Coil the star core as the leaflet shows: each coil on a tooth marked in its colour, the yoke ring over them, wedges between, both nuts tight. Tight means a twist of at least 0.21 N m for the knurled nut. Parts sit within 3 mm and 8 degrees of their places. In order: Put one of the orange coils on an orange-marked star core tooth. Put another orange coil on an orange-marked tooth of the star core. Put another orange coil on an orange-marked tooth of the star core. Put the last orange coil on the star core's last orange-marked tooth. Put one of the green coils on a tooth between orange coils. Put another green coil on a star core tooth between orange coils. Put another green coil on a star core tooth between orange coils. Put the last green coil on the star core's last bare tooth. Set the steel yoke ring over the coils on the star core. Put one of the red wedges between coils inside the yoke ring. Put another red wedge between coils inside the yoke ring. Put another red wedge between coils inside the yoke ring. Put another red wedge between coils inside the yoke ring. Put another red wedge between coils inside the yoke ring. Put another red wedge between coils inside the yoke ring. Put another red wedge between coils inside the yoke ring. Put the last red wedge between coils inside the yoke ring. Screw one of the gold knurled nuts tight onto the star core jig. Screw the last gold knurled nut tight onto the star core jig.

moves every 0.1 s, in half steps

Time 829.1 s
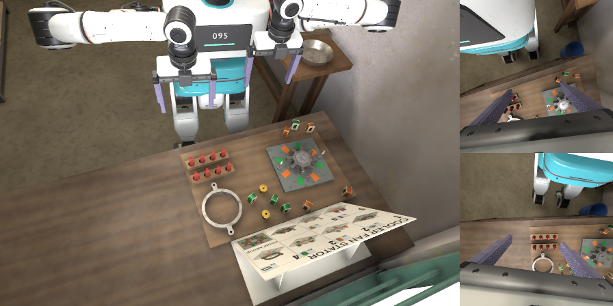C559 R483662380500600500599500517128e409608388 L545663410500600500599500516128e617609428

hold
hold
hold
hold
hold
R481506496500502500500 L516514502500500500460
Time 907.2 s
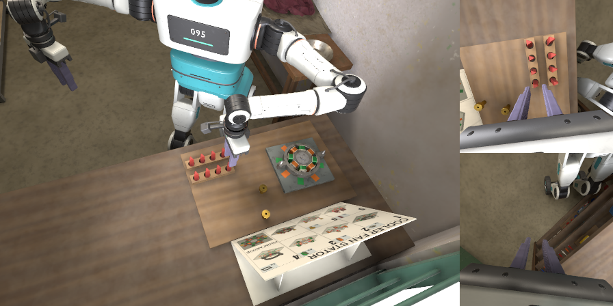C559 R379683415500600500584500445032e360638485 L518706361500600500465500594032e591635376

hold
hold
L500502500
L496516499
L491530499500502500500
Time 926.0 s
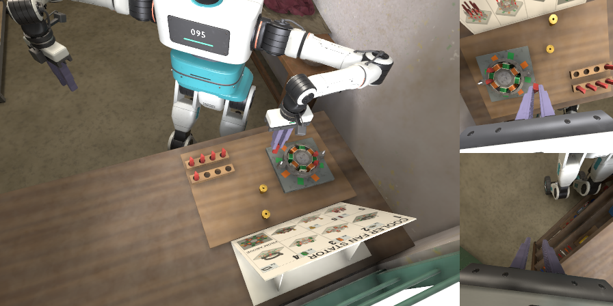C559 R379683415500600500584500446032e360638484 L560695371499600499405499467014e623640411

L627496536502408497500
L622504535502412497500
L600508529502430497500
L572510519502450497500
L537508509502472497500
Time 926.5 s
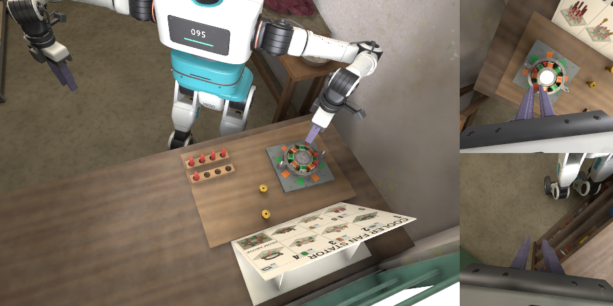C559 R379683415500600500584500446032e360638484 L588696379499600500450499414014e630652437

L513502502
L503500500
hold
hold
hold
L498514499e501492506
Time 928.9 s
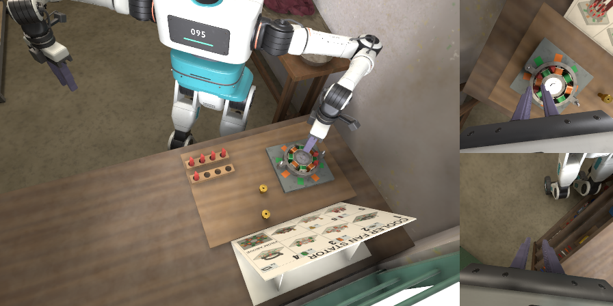C559 R379683415500600500584500446032e360638484 L589709379500600500453500412024e630650442

L479444492500514500500
L439458482500540500500
L400484471502566501500
L379500466503578500500
L378506465500580500500
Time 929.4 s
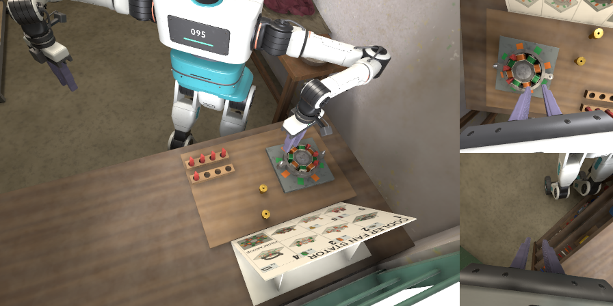C559 R379683415500600500584500446032e360638484 L567702373501600500415501447030e627644421

L379506466499580502500
L379506466500580503500e434468382
L378508465500580503500e420466387
L378508465499578502500
L378508465499580502500
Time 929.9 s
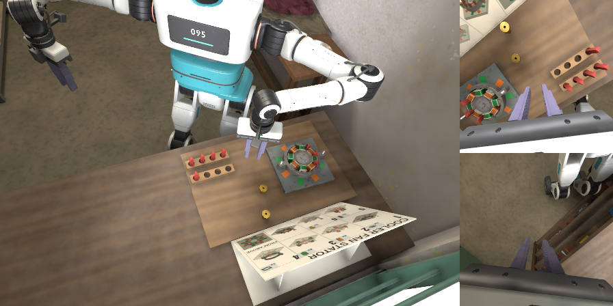C559 R379683415500600500584500446032e360638484 L533704364501600500402501520030e607636388

L379508463499580504500
L379508463499580504500
L378508465499580504500
L381508464499578502500e389498453
L388510465499574502500e392498465
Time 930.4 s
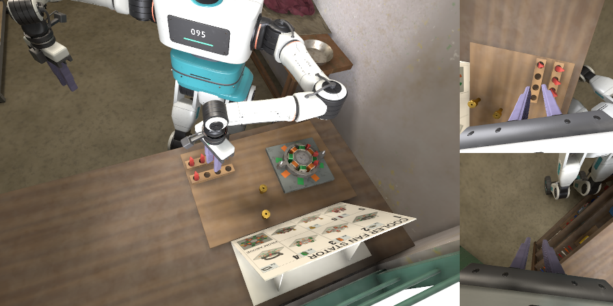C559 R379683415500600500584500446032e360638484 L504706355501600501436500577030e577635369

L410508471498560503500
L436506479498542503500
L468504487498522503500
L489502495
hold
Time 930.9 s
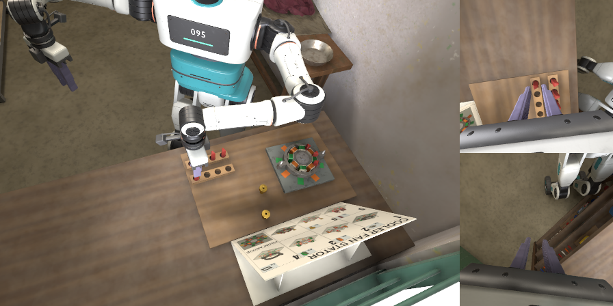C559 R379683415500600500584500446032e360638484 L489707351500600500466500594030e562636366

hold
L501514498500500500500
L501528498
L500534500
L500528500
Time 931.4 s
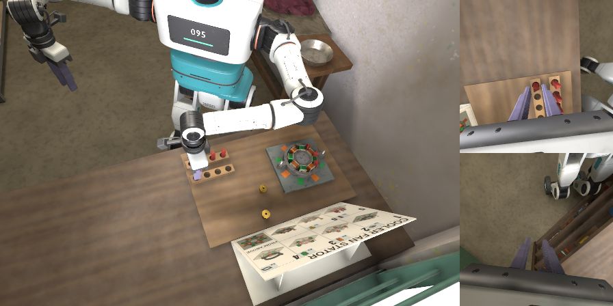C559 R379683415500600500584500446032e360638484 L489713351500600500466500594030e562638366

L500516500
hold
hold
L500500500500500500470
hold
hold
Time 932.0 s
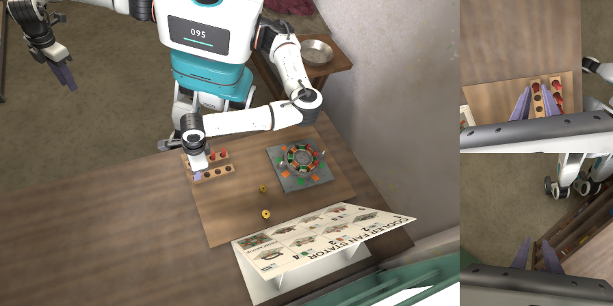C559 R379683415500600500584500446032e360638484 L489714351500600500466500594017e562639366

hold
hold
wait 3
L504470501
L516442502
L557442503500502500500
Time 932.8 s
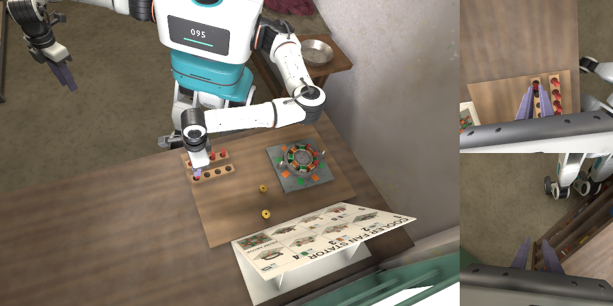C559 R379683415500600500584500446032e360638484 L490708351500600500466500594014e564636366

L596458507
L616470506
L622476508501502498500
L621478509
L622480511501502498500e599498561
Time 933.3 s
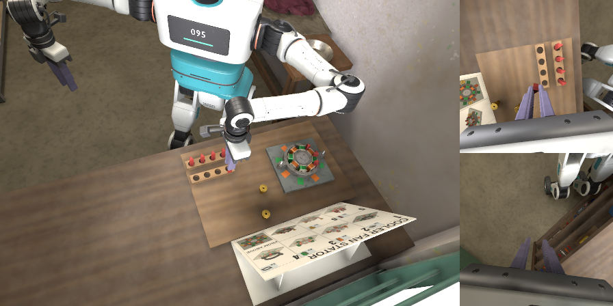C559 R379683415500600500584500446032e360638484 L517699352499600499467500594014e592634376

L623480509e594500569
L623478509501502498500e587510574
L622478508e576516576
L623480506501502498500e567514579
L623488506
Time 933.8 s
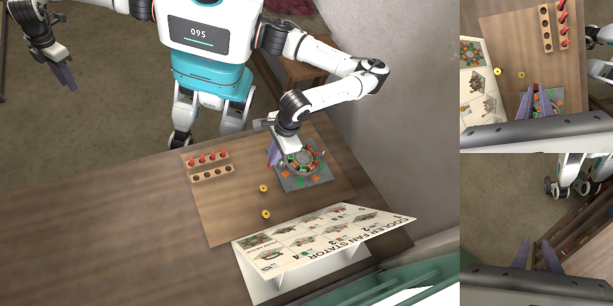C559 R379683415500600500584500446032e360638484 L554693355499600499469500595014e616637398

L622496508501502498500
L619508508
L612518508
L587518505501502498500
L559512503
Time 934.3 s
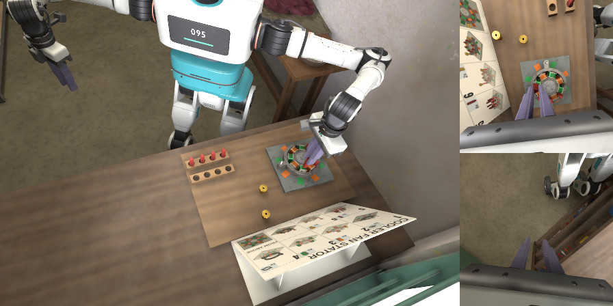C559 R379683415500600500584500446032e360638484 L582695357499600500470500595014e626643418

L530506502500500497500
hold
hold
hold
hold
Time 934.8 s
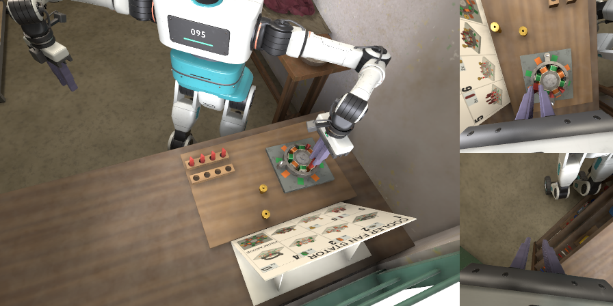C559 R379683415500600500584500446032e360638484 L588696358500600500470500595014e627644420

hold
hold
L498500499
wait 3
L500514500
L498528499
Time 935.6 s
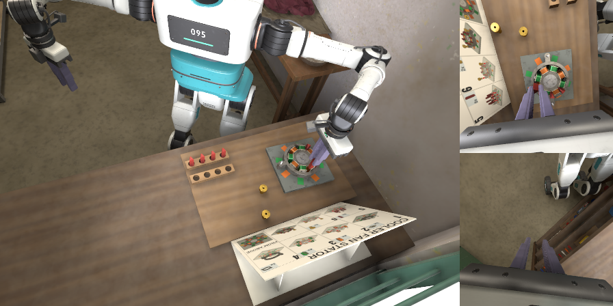C559 R379683415500600500584500446032e360638484 L587697357500600500470500595014e627644420

L500536500
L501538498
L500544500
L500544500
L500528500
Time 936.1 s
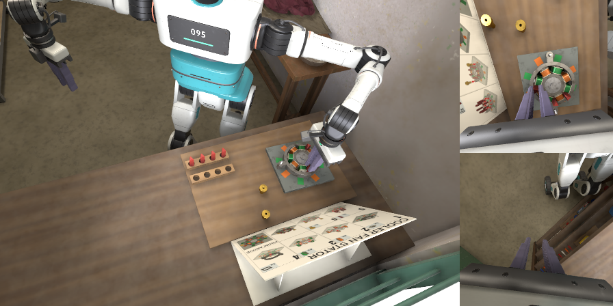C559 R379683415500600500584500446032e360638484 L587708357500600500470500596014e627644421

hold
hold
hold
L500500500500500500510
hold
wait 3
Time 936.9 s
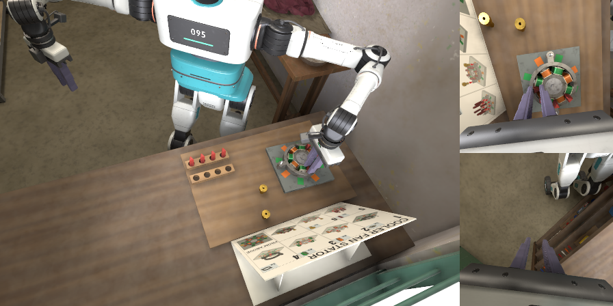C559 R379683415500600500584500446032e360638484 L587709357500600500470500596024e627644421

hold
hold
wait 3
L492470501500500500506
L474444506
L432456516
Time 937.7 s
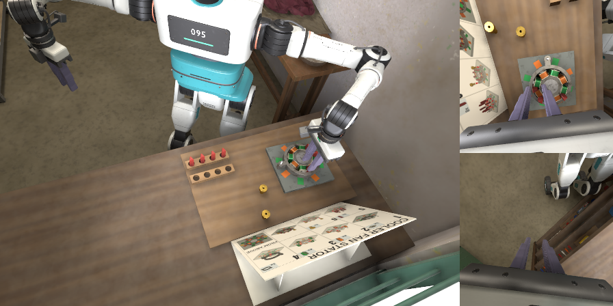C559 R379683415500600500584500446032e360638484 L583702358500600499470500595030e627644420

L395484524501498498500
L379502529
L375506531502498501500e463482427
L373508530500498503500e455476422
L374512529499498502500
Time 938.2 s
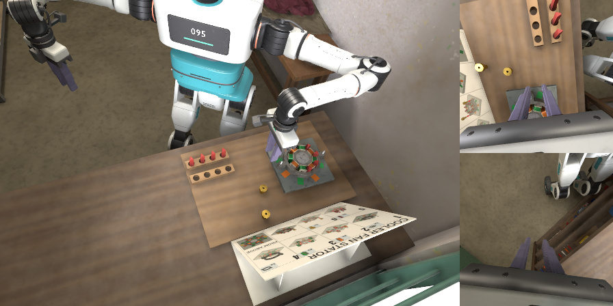C559 R379683415500600500584500446032e360638484 L550703366501600500468501595030e618639401

L376514530500498500500
L376514530502496501500
L377514528e405484416
L385512527500498503500e403484429
L412510521
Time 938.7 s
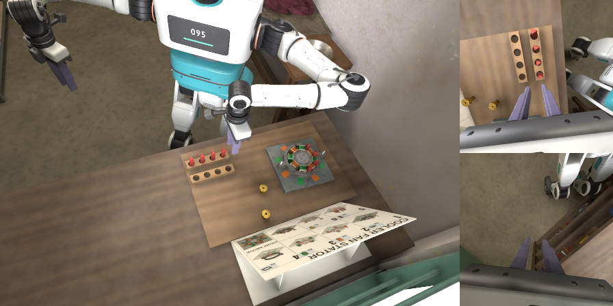C559 R379683415500600500584500446032e360638484 L520706373501600500466500594030e594635378

L441508514
L469504505
hold
hold
hold
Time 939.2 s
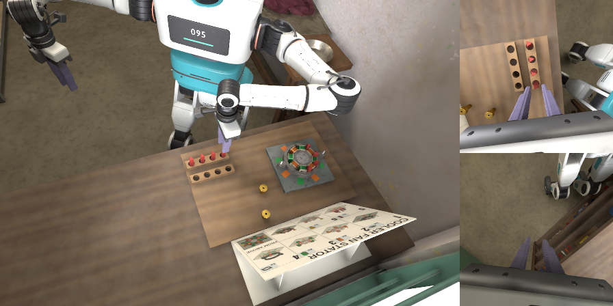C559 R379683415500600500584500446032e360638484 L512707375500600500466500594030e587635373

hold
hold
L500514500
L500528500
L498532499
L498528499
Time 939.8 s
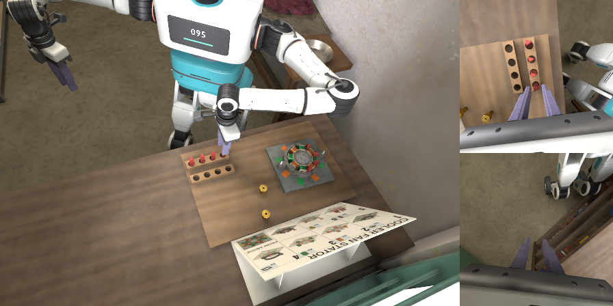C559 R379683415500600500584500446032e360638484 L512712375500600500466500594030e587637373

L500518500
hold
hold
L500500500500500500470
hold
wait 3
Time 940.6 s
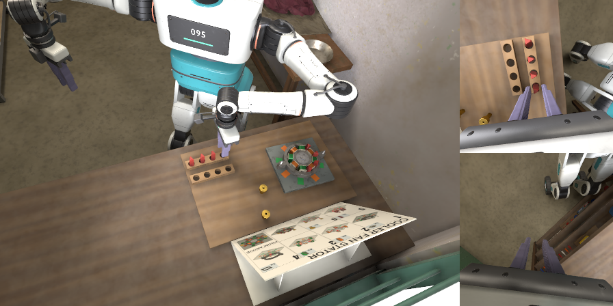C559 R379683415500600500584500446032e360638484 L512714375500600500466500594030e586638373

hold
hold
hold
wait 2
L504466501500492500500
L514438500500480500500
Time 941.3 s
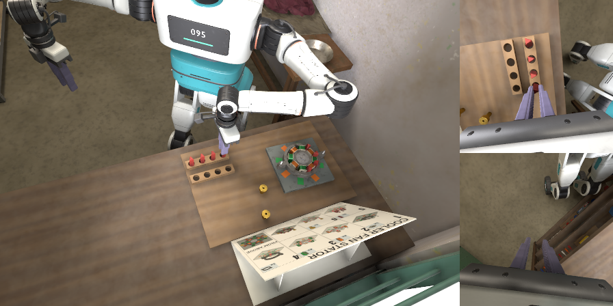C559 R379683415500600500584500446032e360638484 L512711375500600500464500593014e587637373

L542444503500448500500
L567466506500416500500e563482542
L577478505501400498500
L579484507501398498500
L579486507500398497500
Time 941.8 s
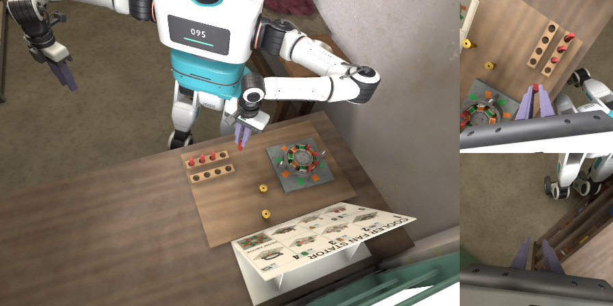C559 R379683415500600500584500446032e360638484 L527702376499600500415499552014e604634385

L579484507500398497500
L580484505501396498500
L580486505501396498500
L579486507501398498500
L579486507502398497500
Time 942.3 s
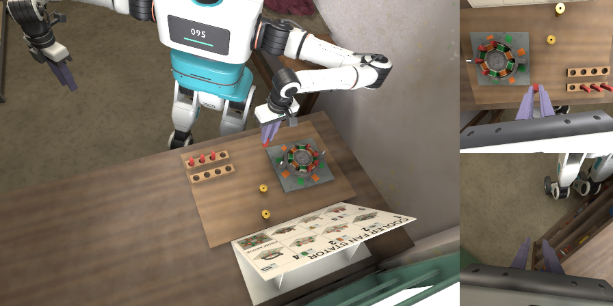C559 R379683415500600500584500446032e360638484 L551697378499600499414499449014e621639406

L580484505502398497500
L580486505501398498500
L579492507500398497500
L579502507501400496500e516528568
L570506505501408498500e510530559
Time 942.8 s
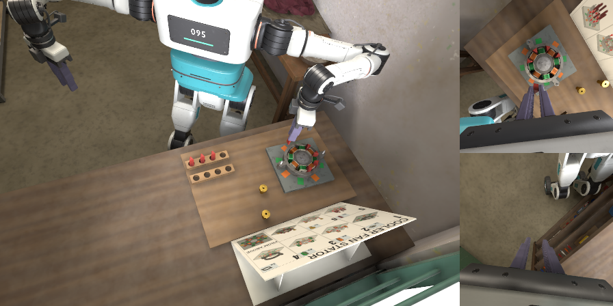C559 R379683415500600500584500446032e360638484 L573695380500600500494500400014e629646427

L557508503500424500500
L532506503501456498500
hold
L501500498
hold
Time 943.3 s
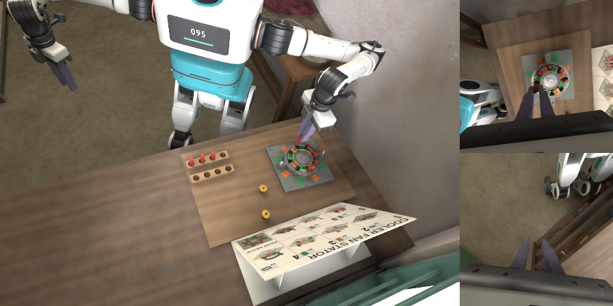C559 R379683415500600500584500446032e360638484 L580696380500600500530500405014e630649433

L500502500
L498514499
L498528499
L498536499
L500540500
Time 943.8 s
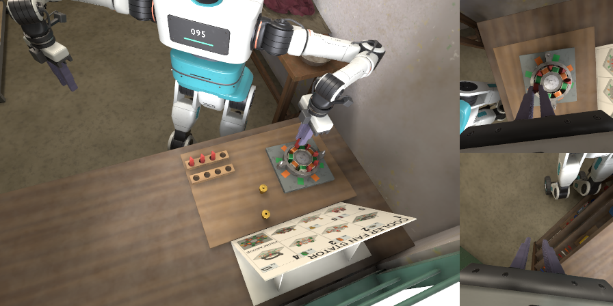C559 R379683415500600500584500446032e360638484 L580701380500600501530501404014e630649434

L500544500
L500544500
L500528500
hold
hold
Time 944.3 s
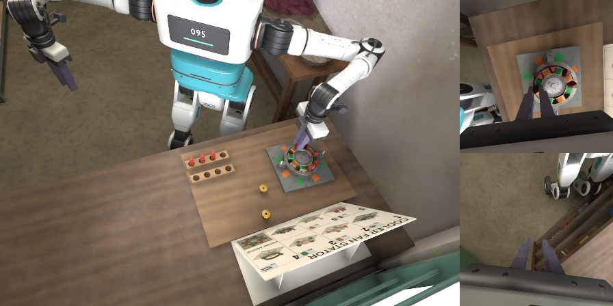C559 R379683415500600500584500446032e360638484 L580710380500600500529500404014e630648436

L500500500498500499510
hold
L500500500500500500500
hold
hold
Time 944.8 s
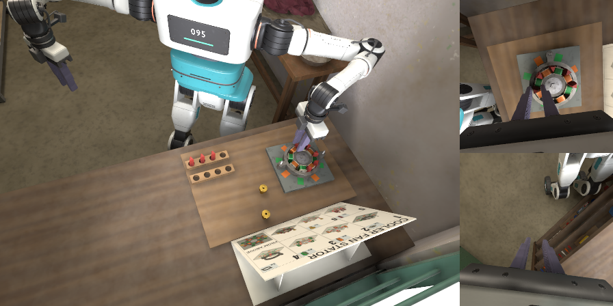C559 R379683415500600500584500446032e360638484 L580710380500600500529500404024e630648436

hold
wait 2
L493470500500510500506
L480444498500524500500
L450456494500556500500
L424482490500586500500
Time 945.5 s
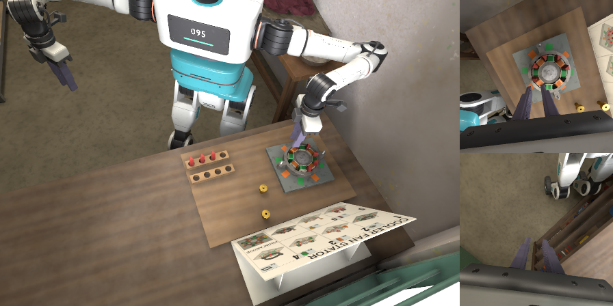C559 R379683415500600500584500446032e360638484 L573701379500600499499499400024e629647430

L411500491502600501500
L408506491502602501500
L411506491500602503500
Re502500501 L412506489500602503500e455470412
L412508489500602503500
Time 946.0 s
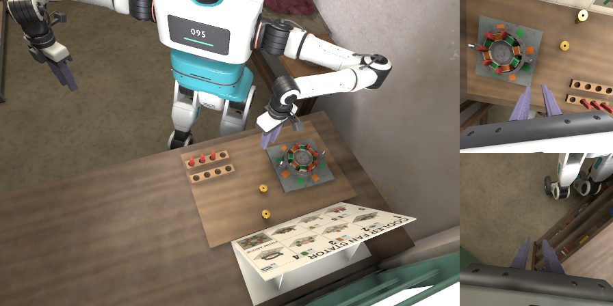C559 R379683415500600500584500446032e360638484 L550703377501600500422501437030e620639404

L410506488499602502500
L410508492500602503500
L411508491500600503500e430482429
L411508491500600503500e424484434
L411508491500602503500e418492439
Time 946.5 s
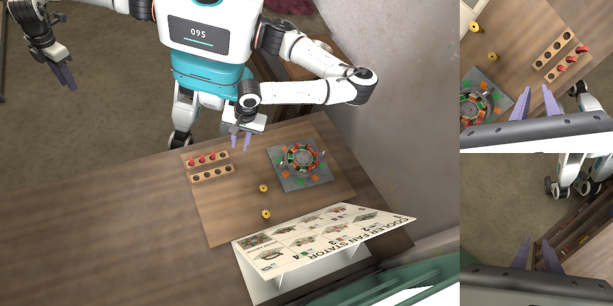C559 R379683415500600500584500446032e360638484 L523705374501600501408501538030e600633382

L411508491500602503500e418498447
L412508489499600504500e421500456
L422508489499590504500
L437506492499574502500
L463502496499542502500
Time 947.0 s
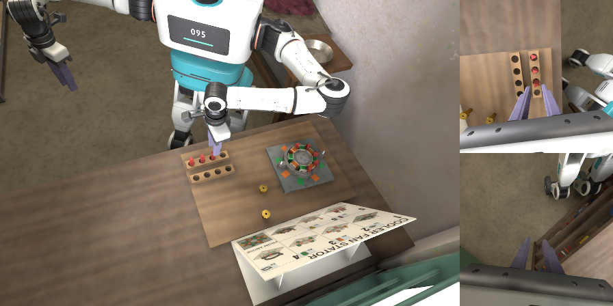C559 R379683415500600500584500446032e360638484 L504707372501600500461500592030e578633370

hold
hold
hold
L500502500
L500502500500500500500
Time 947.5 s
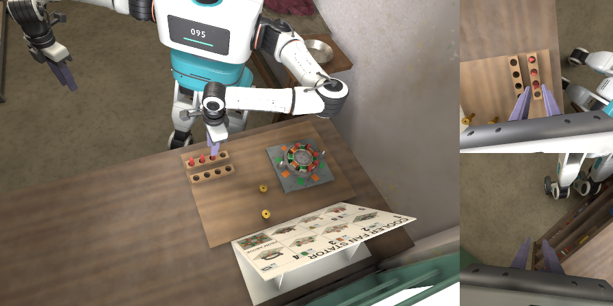C559 R379683415500600500584500446032e360638484 L502707372500600500466500594030e577634370

L500508500
L500522500
L502530501
L500530500
L500524500
